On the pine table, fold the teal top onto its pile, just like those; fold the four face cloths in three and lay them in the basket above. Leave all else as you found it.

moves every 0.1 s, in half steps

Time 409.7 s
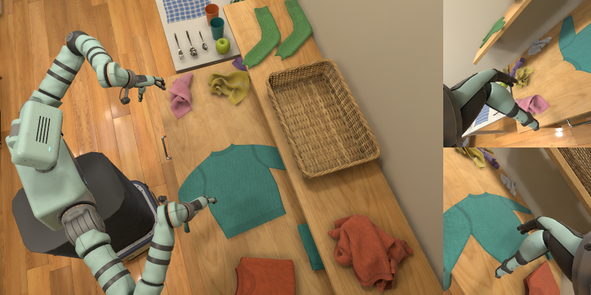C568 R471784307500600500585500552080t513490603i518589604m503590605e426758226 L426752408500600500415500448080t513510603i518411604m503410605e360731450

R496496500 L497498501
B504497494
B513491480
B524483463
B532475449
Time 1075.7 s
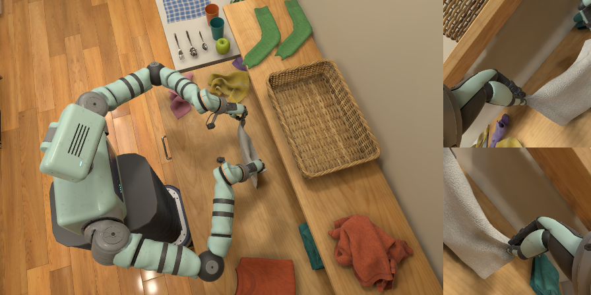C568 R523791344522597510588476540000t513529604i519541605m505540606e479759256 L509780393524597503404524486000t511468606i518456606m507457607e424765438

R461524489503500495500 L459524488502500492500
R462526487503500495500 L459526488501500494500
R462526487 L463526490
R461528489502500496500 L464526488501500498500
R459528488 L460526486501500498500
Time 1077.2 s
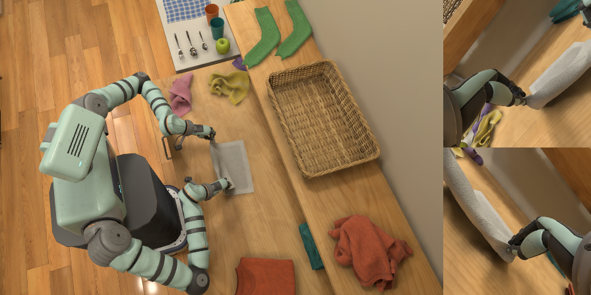C568 R492816335524596511588473540000t513529604i519541605m505540606e467779245 L477805385527596504405527486000t511468606i518456606m507457607e402784441

R467528489495500511500 L466530489498500514500
R468528492493500515500 L467530489496500518500
R477520494493500515500 L477524494497500521500
R488510497493500515500 L490518498497500521500
R498504499493500515500 L508512502497500521500
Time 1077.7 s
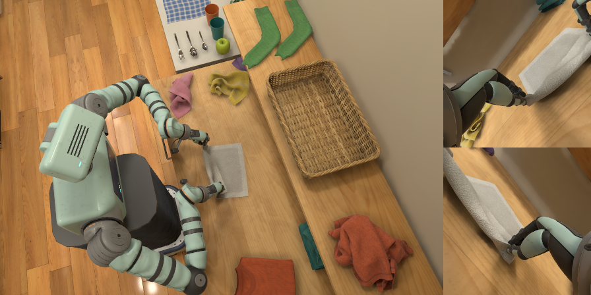C568 R484824332511599505590487541000t513529605i519541605m505540606e466782245 L469814382510600501401510486000t511469606i518457606m507457607e401787440

R505502503494500513500 L523508506498500519500
R507500503494500513500 L532506508497500516500
R508500502495502511500 L533506509497500516500
R506498501496500509500 L529508509498500514500
R505498503496500509500 L525508507499500513500
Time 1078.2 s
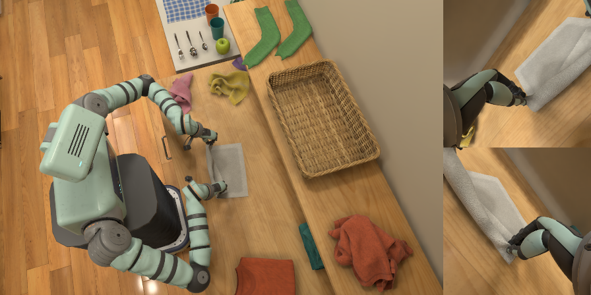C568 R486825333500600500591500541000t513529605i519541605m505540606e468780248 L477817384493600499401493486000t511469606i518457606m507457607e409784438

R504498502497500507500 L522510506499500513500
R504498502497500507500 L517510506498500510500
R504498500497500507500 L515512505498500508500
R504498502497500505500 L515514505498500508500
R504498502498500504500 L515514505500500509500
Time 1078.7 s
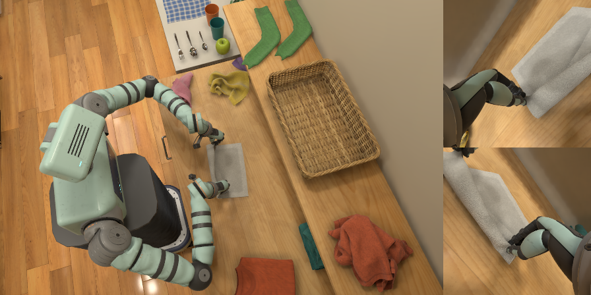C568 R488825333493600497591507541000t513529605i519541605m505540606e470778250 L482821386483598497403482486000t511469606i518457606m507457607e413783435

R504498502498500504500 L514514504500498509500
R504498502498500504500 L512514503498500508500
L510514502497500505500
R500496500499500502500
L500500500
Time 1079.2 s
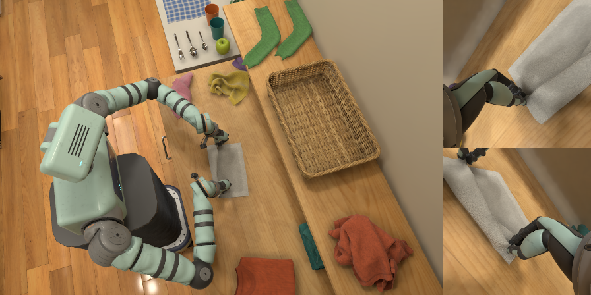C568 R489825334491599496591510541000t513529605i519541605m505540606e471777251 L485825387476597496404476486000t511469606i518457606m507457607e416783433

hold
hold
R500490500502500496500 L498490499503500495500
R500482500503500493500 L496482500502500486500
R499478502504500491500 L496478500502500481500
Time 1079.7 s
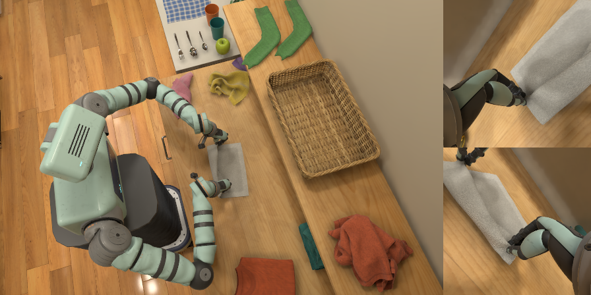C568 R489824334493600497591508541000t513529605i519541605m505540606e471777250 L485824387481598497403481486000t511469606i518457606m507457607e414783434

R498478504505500489500 L496476498503500479500
R499478502506500487500e502494496 L495478497503500479500
R497480501505500489500 L495482497504500478500
R497484501505500489500 L496484498505500476500
R496488500506500487500 L496488498505500476500
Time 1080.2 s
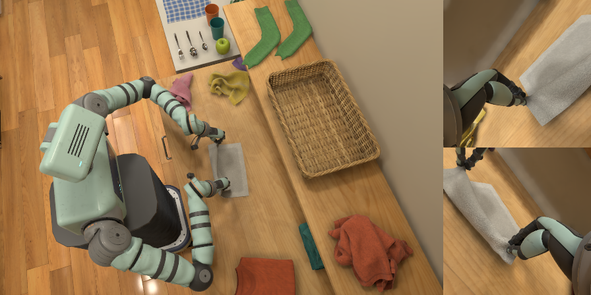C568 R489819335505600502591495541000t513529605i519541605m505540606e471776249 L485818386504600501401505486000t511468606i518457606m507457607e409785436

R496492500506500487500 L498492499504500473500
R496496500506500487500 L500496500504500471500
R494502499507502485500 L505500503505500469500e474512504
R490506498507502485500 L512502503504500467500
R490506498506500487500 L514504502504500471500
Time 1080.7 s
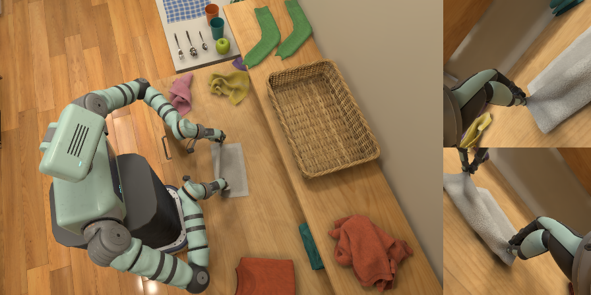C568 R488819335518598508590481540000t513529604i519541605m505540606e468780247 L488819387532595505406532486000t511469606i518458606m507457607e402789437

R488508497505500489500 L510506502504500478500
R488510497504500491500 L505506503502500486500
R488510497503500493500 L502508501501500494500i498516492
R486510496503500495500 L498512499
R485512495502500496500 L496516498i499509495
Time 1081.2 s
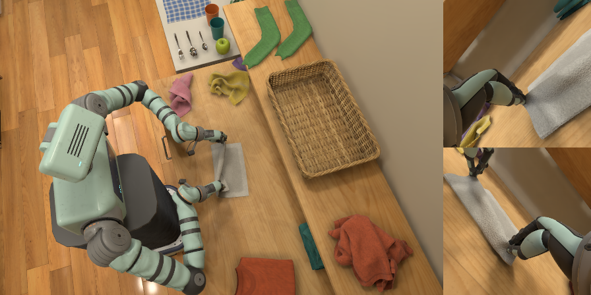C568 R485823334524596511588473539000t513529604i519541605m505540606e464784245 L490822387540591506410540487000t511467606i517465603m507456607e399792436

R484512497 L493516497
R486512498501500498500 L492514498
R490508498 L494508499
hold
L498498499
hold
Lt505471487i499509495
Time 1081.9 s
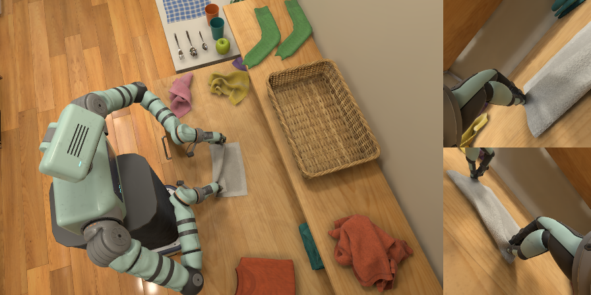C568 R483825334525596512588472539000t513529604i519541605m505540606e462786245 L489825387540591506410540487000t511467606i517464603m507457607e398793435

R500496500499500502500t501517493i498491495m499497497 L500496500t504480491i500502498m497506495
R502496501498500504500t500502498i499509501m499511500 L503496499501500503500t502499497i501486503m497496498
R504496500498500504500t499490500i499518500m499517500 L504496500499500506500t502512499i501480502m498487499
R504496500497500505500t500487501i499519500m500515500 L504496502499500506500t502515500i500481502m499487499e515488505
R503496499497500505500i499515498m500516499 L504496502499500506500t501514500i500482500m499489499
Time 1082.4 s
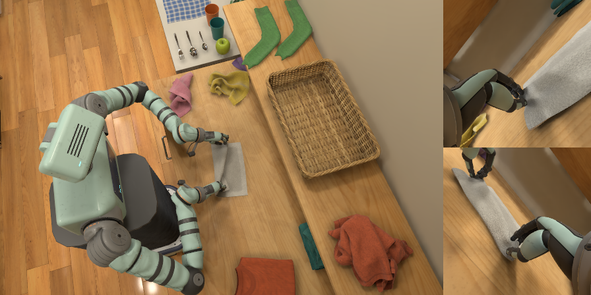C568 R484825334522597510588475540014t513526604i518553606m504552605e463785245 L490825387537593506408538487009t512471604i518451605m504447606e400792436

R502494501497500505500t500495500i499510498m500512498 L504494500499500506500t500506500i499487500m499496500
R504494502497500505500m500509499e511488505 L503494499499500506500i499491499
R504496502497500505500i499502500e511486505 L503496499497500505500i500501500m500501500
R503496499497500505500i499498501m500503501e507492503 L502496501498500504500i500505501
Ri499496501m500501501e505496503 L502496501500500504500
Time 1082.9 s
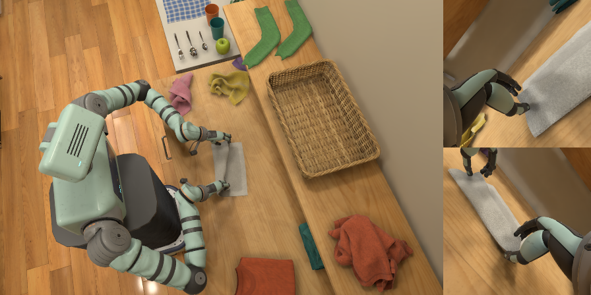C568 R485825334517598508590481540035t513518604i518568604m503565604e465783246 L491824387532595504406532486029t512480604i517437605m503441605e402790436

R500496500499500502500i499495500m500500501 Li500503500
Rt500502500i500499500m500503500
Rt501512498i500495500m500498500
Rt502520495i500489499m500493499
Rt502522492i500486497m501490498
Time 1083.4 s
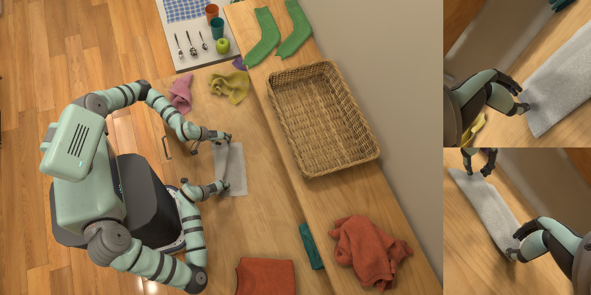C568 R486824334516598507590483540021t514528603i517559605m503564605e466782247 L491824388531595505406531486026t512480604i517441605m503441605e403790436

Rt501516494i500489497m501491498
R498494499t500505499i500495499m500495500 L500492500499500502500t500504500i500496500m500496500
R500482500498502504500t499494503i500502501m500501501 L500480500499502506500t500507500i500493500m500493500
R500470500497502507500t498482505i501509502m500507502 L499470497499504511500
R500464500496504509500t498476505i501512502m500509502 L499464497499506513500
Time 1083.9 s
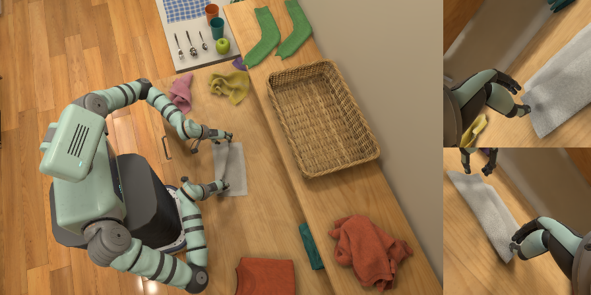C568 R486821334513599506591486540012t514533602i517555604m504559604e467781247 L491821387526596504404527488037t512486605i517436605m503435605e405788437

R500464500497506507500t499480503i501510501m500507501 L498464495498506514500
R499464502498506504500i500505500 L494464493499504513500
R497468501499506502500 L489466491499506513500
R493470501499508502500 L481470485499506511500
R493472501499508502500 L473472481498506510500
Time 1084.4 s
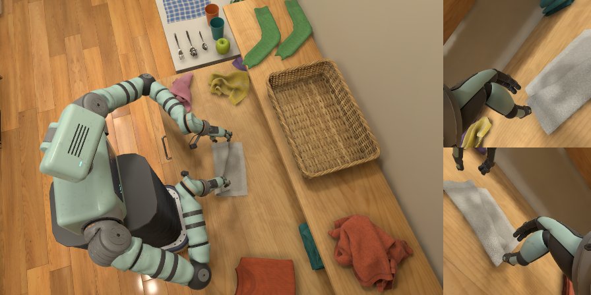C568 R485813334509600504594490534040t513513605i518565605m504566605e469780251 L489813385515599502401515493040t512487604i517434605m503434605e409783438

R493476501499506502500 L468476479498506508500e508486506
R492480503500506500500 L466480478501506507500
R490486502500508500500 L468484479500506504500
R491490500e503498512 L471488482498504504500
Re504494506 L483494490
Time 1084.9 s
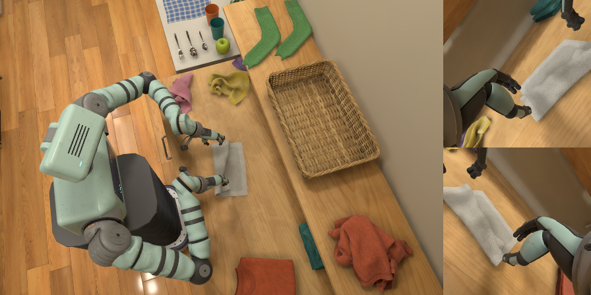C568 R484809335508600503595491528040t513513605i518565605m504566605e470780254 L480808380509600500400509498040t512487604i517434605m503434605e410781439

hold
R498496499500502500500
hold
hold
R496512498502502490500t500502500 L500512500502500496500
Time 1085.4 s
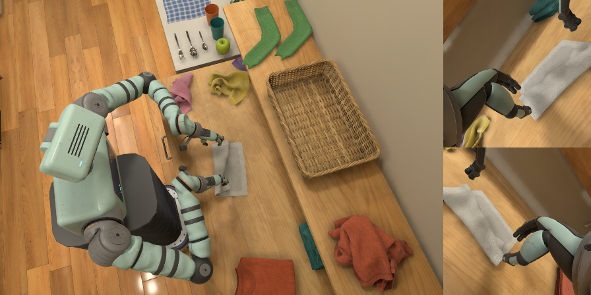C568 R483808335508600503596491528040t513513605i518565605m504566605e470780254 L480808379509600500400509498040t512487604i517434605m503434605e410781439

R495528496505504480500t500508499i500496500m500498500 L502530501501500494500
R494534495506506478500t500502500i500498500 L503538499501500494500
R494536495506506478500t500507499i500496499m500497499 L503540499501500494500
R495536497505504480500t500498500i500500501m500499500 L502540501501500494500
R495534497506502483500i500501500 L502536501501500494500
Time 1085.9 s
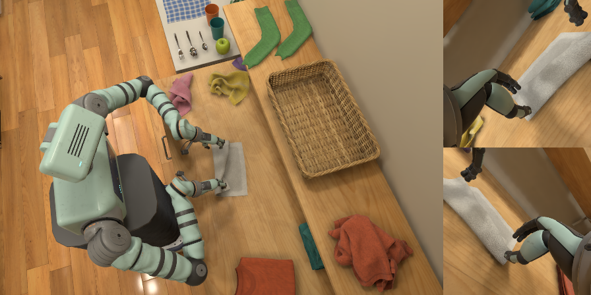C568 R483818334527596506593472523031t513519604i518562605m504563605e465787253 L481819380514599501401514498040t512487604i517434605m503434605e406786438

R496532498504500486500e495504497 L501532498500500496500
R498530499502500490500e498500499 L501528498
R498524499502500492500e497502501 L500524500499500497500
R498520499e497504501 L498520499
R500516500501500498500e499502502 L499514497
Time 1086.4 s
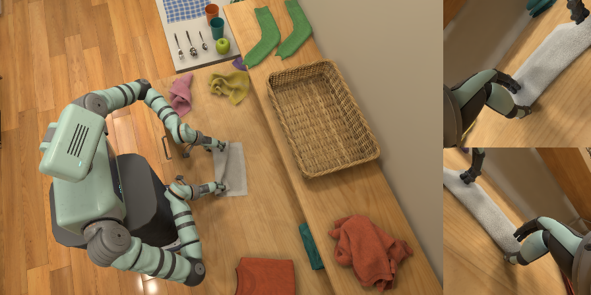C568 R483826334536593508590463522035t513516604i518563605m504563605e463788252 L482827380517599500401517498040t512487604i517434605m503434605e403789436

R500512500501500498500e501500503 L498510499
L498504499
hold
hold
R501502498t500501500i500498500m500497500 L500502500500500496500t501497500i500503500m500503500
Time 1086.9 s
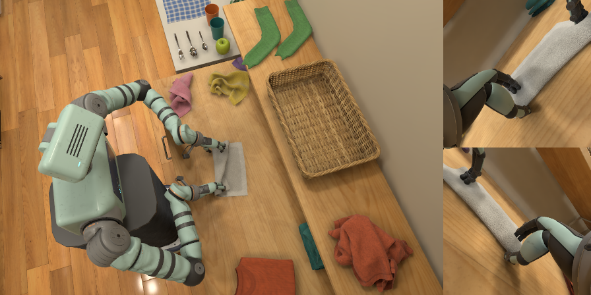C568 R483827334536593509590463522034t513517604i518563605m504563605e463788253 L482828379517599500401517498040t512486604i517434605m503434605e403790436

R501502498501500498500t500504500i500496500m500495500 L500502500500500491500t501494500i500505500m500505500
R502502501i500496500m500495500 L500502500501500489500t501494500m500505500
R502502501501500498500i500496500m500495500 L500504500502500490500i500505500m500505500
R503502499t500502501i500496500m500495500 L500504500502500490500t500496500i500505500m500505500
R503502499499502497500t500502501i500496500m500495500 L500504500501500489500t500496500m500505500
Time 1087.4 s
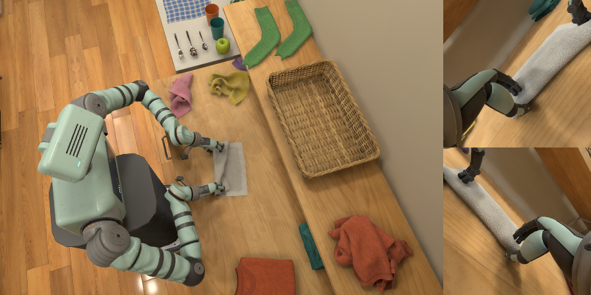C568 R483828334537592510590461521023t513522604i518558605m504556605e463788252 L482828379525597501403525498028t513482604i517441605m503441605e400791436

R503502499500502496500t500502501i500496501m500495500 L503506499501500489500i500505500m500505500
Rt500503500i500496500m500495500 L503506499501500489500t500497500i500505500m500505500
R503504499501500498500t500504500i500495500m500494500 L502506501500500491500t500497500i500505500m500505500
Rt500504500i500493500m500494500 L502506501500500491500i500505500m500505500
R502502501501500498500t500503500m500494499 L500506500501500489500t500498501i500505500m500505500
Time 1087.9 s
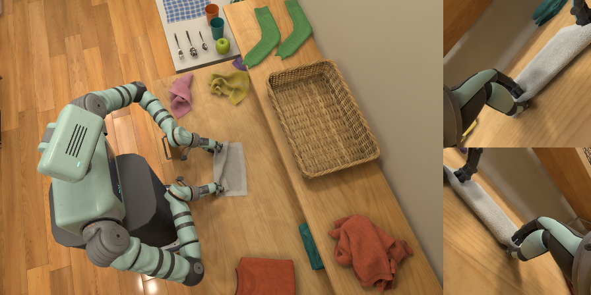C568 R484828334540591510589459521011t513527604i518552606m504550606e463789253 L482828379533594500406533498015t513476604i517448605m503448605e397793436

Rt499503500i500493499m500493499 L500506500501500489500t500498501i500505500m500506500
R500502500499500497500t499504500i500492499m500493499 L502506501501500489500t500498501i500505500m500506500
Ri500492499m500493499 L502506501502500490500t500498501i500506500m500506500
Rt499500500i500492499m500497499 Lt500497500i500506499m500507499
R501504498500500500500t500506498i499493497m500494497 Lt499497501i500507499m501507499
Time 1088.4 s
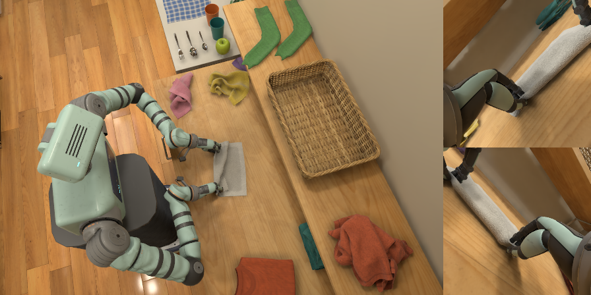C568 R484828334541591510588458521006t513528605i518547607m503547607e463789253 L482828379540591501409540499004t514471604i517454606m503455607e395795435

Rt501516495i499487495m500491496 Lt499501500i500507498
Rt502524490i498482491m501488494 Li500507498m501503498
Rt502526489i498481491 Lt499493498m500506497
Lt500484495i499511496m500509496
Lt501475490i498516492m501512494
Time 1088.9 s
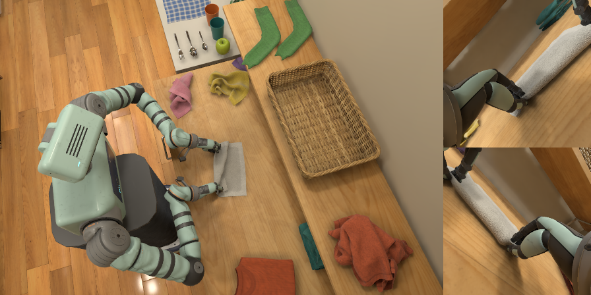C568 R484828334542590510588457521001t514531604i518546606m504544606e463789253 L482828379541591501409541499002t514471604i518457606m503456607e395795435

Lt502474489i497518491
Lm501512493
hold
hold
Lm503511494
